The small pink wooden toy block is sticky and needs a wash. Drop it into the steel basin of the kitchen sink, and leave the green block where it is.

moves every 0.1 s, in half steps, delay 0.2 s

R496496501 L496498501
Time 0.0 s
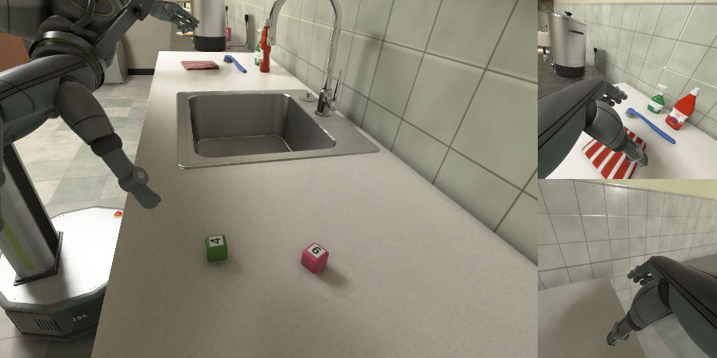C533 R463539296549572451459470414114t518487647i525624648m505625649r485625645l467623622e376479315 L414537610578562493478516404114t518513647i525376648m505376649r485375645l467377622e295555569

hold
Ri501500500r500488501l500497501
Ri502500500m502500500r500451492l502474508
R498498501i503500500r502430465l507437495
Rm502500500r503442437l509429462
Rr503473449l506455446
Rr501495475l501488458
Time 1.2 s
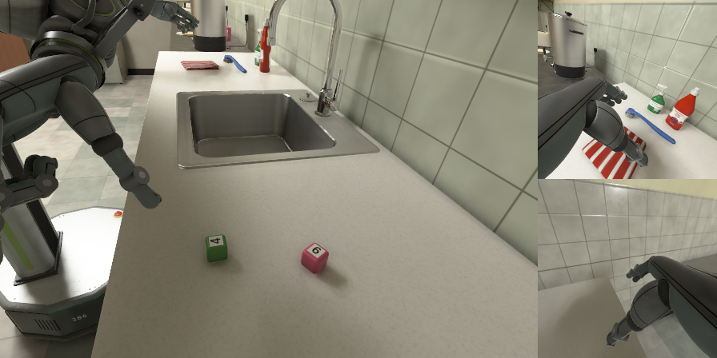C533 R463539296549572451459470414114t518487647i528623649m507625649r488547581l474546572e376479315 L414537610578562493478516404114t518513647i525376648m505376649r485375645l467377622e295555569

R583510526512514491500t500511500i500490500m500490500 L498500501
R602516542515518490500t500510500i500490500m500489500
R612520555516520487500t500510500i500490500m500489500
R610522569515520488500t500510500i500496500m500489500
R605524582516520487500t500504500i500496500m500495500
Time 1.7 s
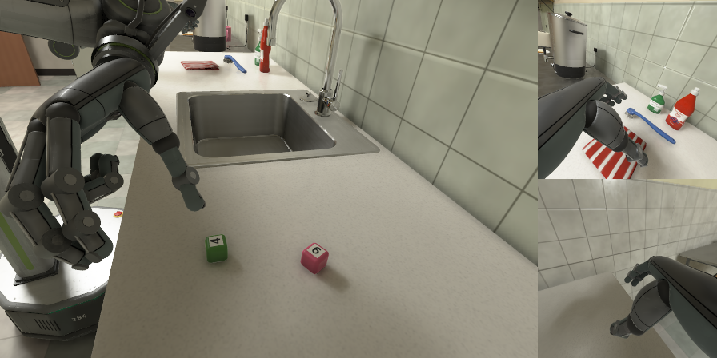C533 R477541300548573452450478416087t518503648i528606649m507609649r488548579l474547571e384490322 L414537610578562493478516404114t518513647i525376648m505376649r485375645l467377622e295555568

R597528591516520487500t500503500m501496500
R591532598516520487500i500499500m500499500
R584540600516520485500t500509500i500496500m500495500r500500498l501500498
R576548602516520485500t500501500i500499500m500499500r500500499l501500500
R559558586515518488500t500504500i500498500m500498500
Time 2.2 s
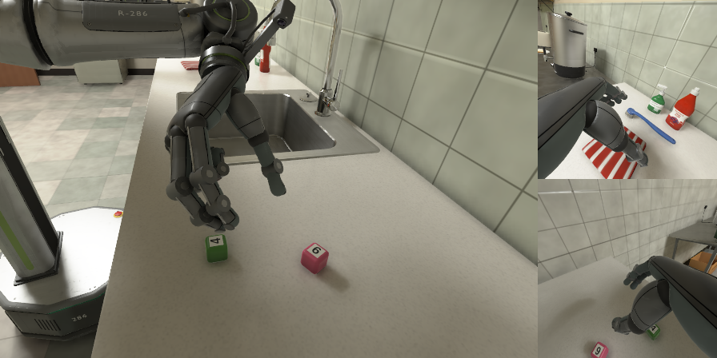C533 R498547317547575454437492423072t518510648i528600649m507600649r488548579l474547571e405508344 L414537610578562493478516404114t518513647i525376648m505376649r485375645l467377622e295555568

R540564564513516490500t500498500i500501500m500502500r500500501
R519554538510510492500
R506534517
R500512504503502497500
Rt500499500
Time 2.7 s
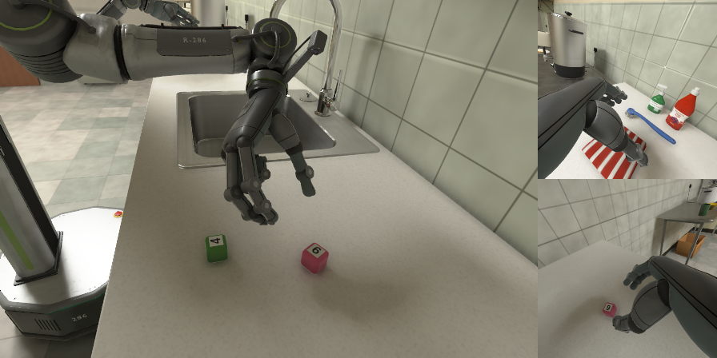C533 R509560331548576455428504430069t518513648i528599649m507600649r488548579l475547571e419516365 L414537610578562493478516404114t518513647i525376648m505376649r485375645l467377622e295555568

hold
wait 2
R496496501
R500502496t500503500i500497500m500496500
R509514486t500504500i500495500m500495500
R520528475t500504500m500495500
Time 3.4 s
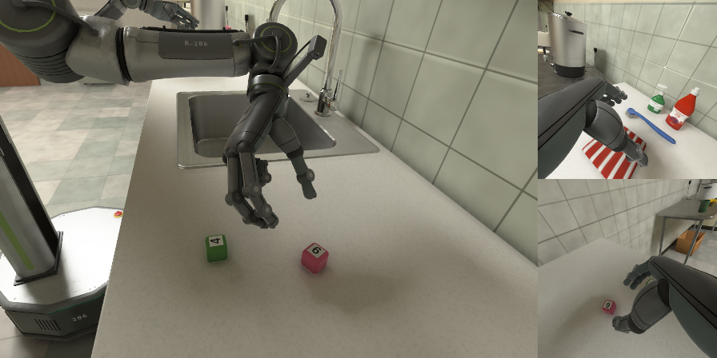C533 R509560331548576456428505431069t518512648i528599649m507599649r488548579l475547571e420516365 L414537610578562493478516404114t518513647i525376648m505376649r485375645l467377622e295555568

R530542467t500504500i500495500m500495500
R533548464t500504500i500495500m500495500
R533550464t500504500i500495500m500495500
R527544470t500504500i500494500m500495500
R521536477t500504500i500494500m500495500
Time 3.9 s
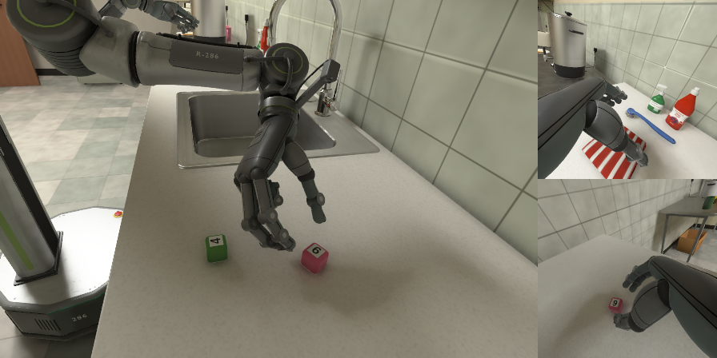C533 R516569324548576456428505431054t518519648i528590649m507590649r488548579l475547571e426513372 L414537610578562493478516404114t518513647i525376648m505376649r485375645l467377622e295555568

R512524487t500505500i500494500m500495500
R505510492498502501500t500505500i500494500m500495500
Rt499505500i500494500m500495500
Rt499505500i500494500m500495500
Rt500505500i500494500m500495500
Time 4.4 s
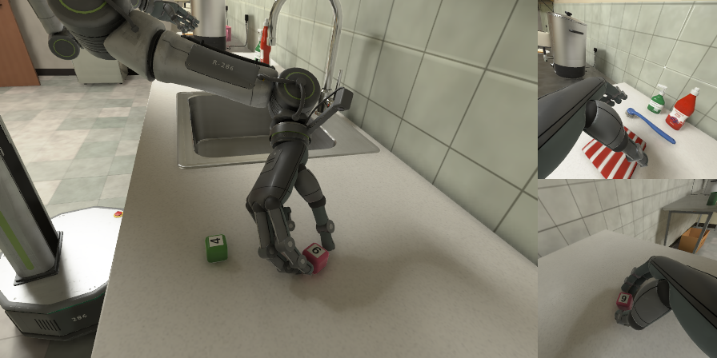C533 R519575321547576455428504431040t518525648i528582650m507583649r488548579l475547571e433509379 L414537610578562493478516404114t518513647i525376648m505376649r485375645l467377622e295555568

R494496502t500506500i500494500m500495500
Rt500506500i500494500m500495500
Rt500501500i500499500m500495500
Rt500506499i500496499m500498499
Rt501514497i499493498m500496498r500501497l500500498
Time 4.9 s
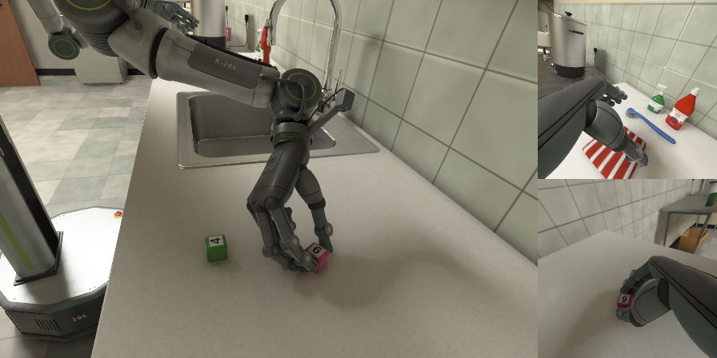C533 R519575321547576455428504431028t518530649i528575650m507576650r488548579l475547571e434508380 L414537610578562493478516404114t518513647i525376648m505376649r485375645l467377622e295555568

Rt502522494i498489496m500493496r500500496l500500497
Rt502523493i498488496m500491496
Rt502523493i498487496m500490496r500500497l501501497
Rr500500497l501501497
R495488504t502522494r500500497l501501497
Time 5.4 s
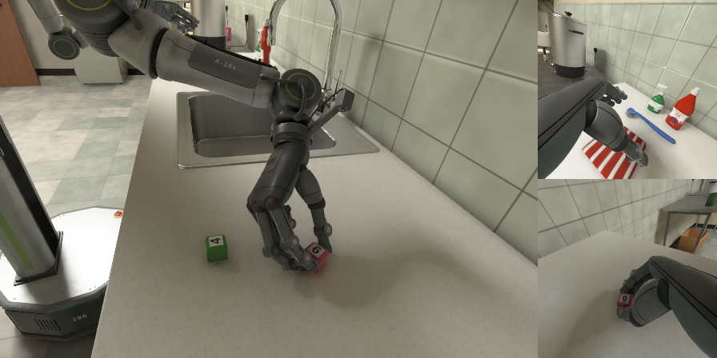C533 R519575321547576455428504431025t518532648i528574650m508576649r488548575l475547568e434508380 L414537610578562493478516404114t518513647i525376648m505376649r485375645l467377622e295555568

R494472511501498497500r500501497l500500497
R490456525r500501497l500500497
R486442542502496499500
R483436562500492500500r500501497l500501497
R480438581501486502500
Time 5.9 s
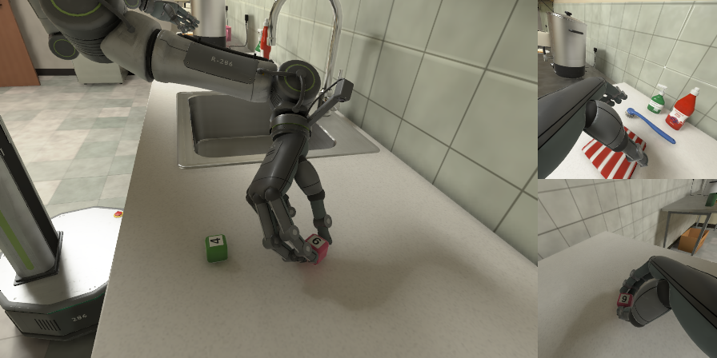C533 R518570324548576456428505431025t518532648i528574650m508576649r489549570l475548563e430511375 L414537610578562493478516404114t518513647i525376648m505376649r485375645l467377622e295555568

R476446593501478502500
R473456601500470504500r499502499l500501499
R471464603500462506500
R470470606500456506500
R470474606501452508500
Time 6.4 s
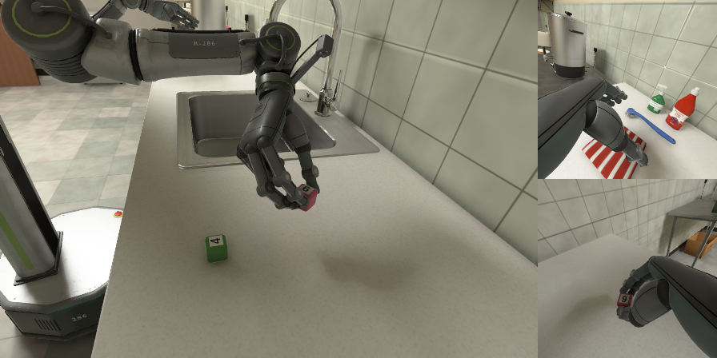C533 R515560340552577462437504422025t518532648i528574650m508576649r488550567l474550560e422517370 L414537610578562493478516404114t518513647i525376648m505376649r485375645l467377622e295555568

R470480606501450508500
R471484608501450508500
R473488607500452506500
R473490607500452506500
R473494607500452506500
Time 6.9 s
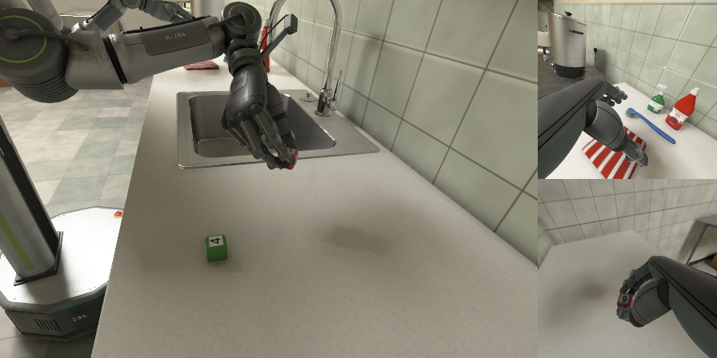C533 R510556362557580480466501406025t518532648i528574650m508576649r488551567l474550560e411525367 L414537610578562493478516404114t518513647i525376648m505376649r485375645l467377622e295555568

R475496606500452506500
R472500605502452506500t503523494r500501499
R474502604503452507500
R474504604503452507500
R474506604501452508500
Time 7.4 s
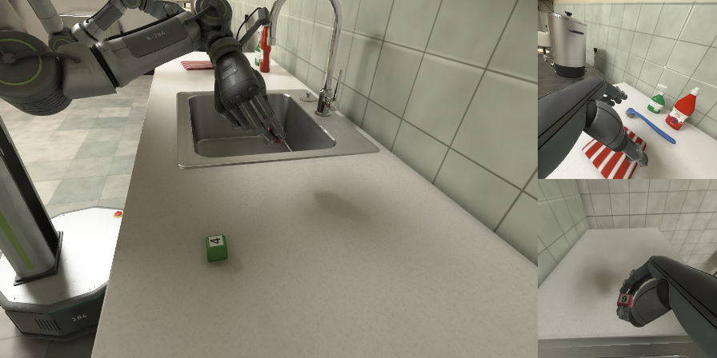C533 R504556387556583502502501400025t518532648i528574650m508576649r488551567l474550560e403534371 L414537610578562493478516404114t518513647i525376648m505376649r485375645l467377622e295555568

R475510606500452506500
R475512606500452506500
R475516613502454506500
R473520620502458506500
R474528628501466504500
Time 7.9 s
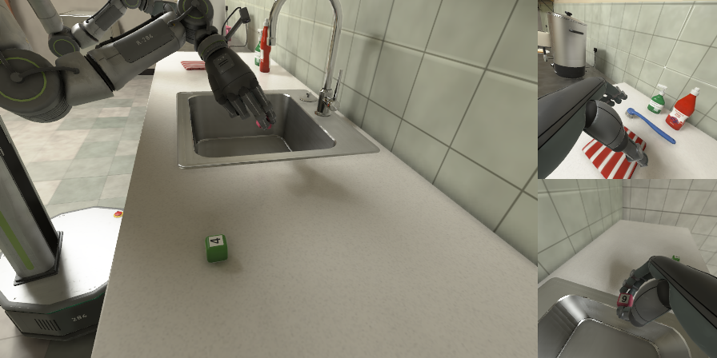C533 R499559409548586519535502406025t518532648i529574650m508576649r488552566l474550560e397541378 L414537610578562493478516404114t518513647i525376648m505376649r485375645l467377622e295555568

R474532632501476502500
R476540632
R476546632
R481556628
R484562626
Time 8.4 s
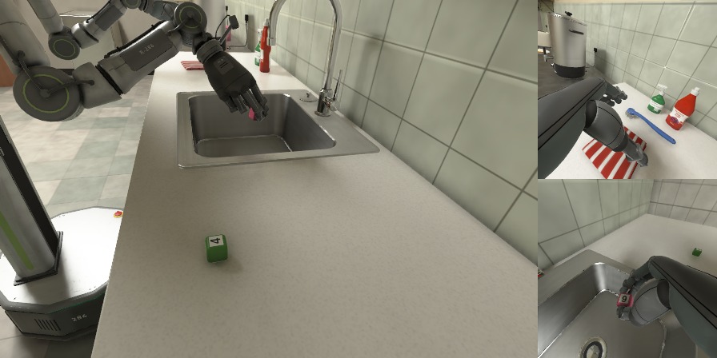C533 R494566436542587527549503413025t518532648i529574650m508576649r488552566l474550560e390551401 L414537610578562493478516404114t518513647i525376648m505376649r485375645l467377622e295555568

R492574619
R498582612
R512592603t504523494m499490497
R522598595
R534604581
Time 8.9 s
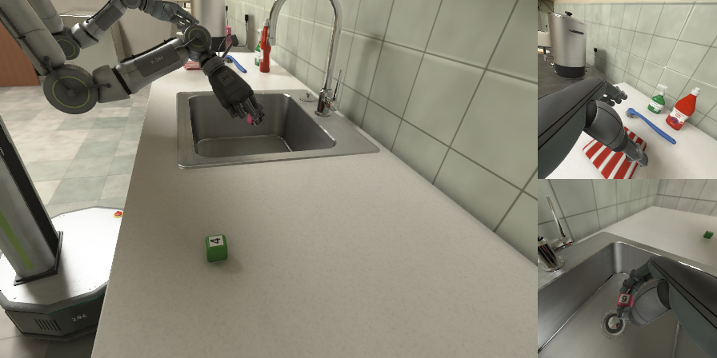C533 R493579458542587527549503413025t518532648i529574650m508576649r488552566l474550560e385554423 L413537610578562493478516404114t518513647i525376648m505376649r485375645l467377622e295555568

R543606571
R549602560
R551594549
R549580539
R546566529
